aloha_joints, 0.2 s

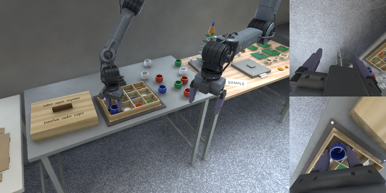R joints 33 10 -41 24 -37 -38 -142, 473 -240 57, 0 0 -100, 34 -94 0, 49. L joints -3 1 -8 101 7 -98 2, 415 207 268, 0 0 -100, 0 -100 0, 94. Torso joints 753. Base. Camera 1028 411 770, -62 -50 -61, -62 78 0
[-0.045, 0.024, -0.143, 1.762, 0.119, -1.715, 0.026, 1.00, 0.571, 0.182, -0.720, 0.420, -0.638, -0.665, -2.485, 0.53, 0.753, 0.000, 0.000, 0.000]

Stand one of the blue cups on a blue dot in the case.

[-0.045, 0.024, -0.143, 1.762, 0.119, -1.715, 0.026, 1.00, 0.571, 0.182, -0.721, 0.420, -0.638, -0.666, -2.484, 0.71, 0.753, 0.000, 0.000, 0.000]
